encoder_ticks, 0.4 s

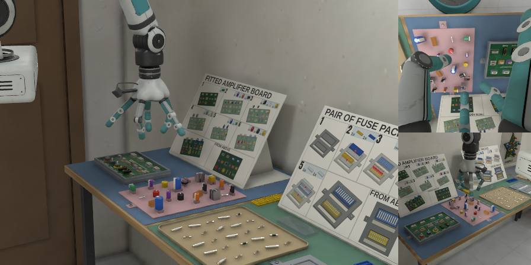R joints -32 40 114 0 26 -22, 460 247 179, 0 0 -100, 59 81 0, 68, tips 0 -49 147, 113 -37 129, 22 31 147, -22 31 147, -113 -37 129. Torso joints 855. Base. Camera 214 -1444 650, 21 94 -27, 98 -22 0
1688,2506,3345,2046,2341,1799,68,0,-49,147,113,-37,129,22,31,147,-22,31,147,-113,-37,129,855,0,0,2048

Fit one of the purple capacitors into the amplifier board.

1687,2503,3346,2046,2343,1799,33,0,-31,147,113,-37,129,11,15,147,-11,15,147,-113,-37,129,849,0,0,2048
